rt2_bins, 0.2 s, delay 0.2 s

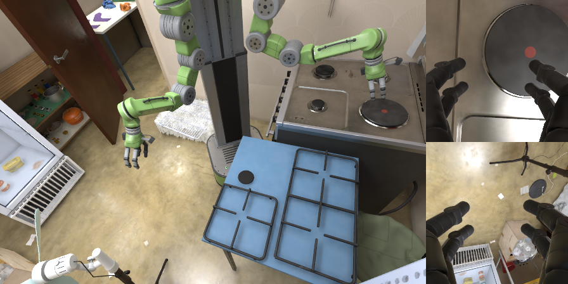R 387 -536 888, 25 -28 -93, 89 -32 33, 69, tips 18 -43 147, 18 42 147, -18 42 147, -18 -42 147. L 397 594 921, 23 32 -92, 85 -52 3, 82, tips 18 49 146, 18 -49 147, -18 -50 147, -18 49 147. Base. Camera 1053 -204 1659, -64 2 -76, 22 96 -16

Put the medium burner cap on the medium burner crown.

0 128 128 128 128 128 128 114 128 128 128 128 128 128 128 128 128 128 128 128 148 95 128 127 127 108 90 128 128 128 128 128 128 128 128 128 128 128 128 128 128 128
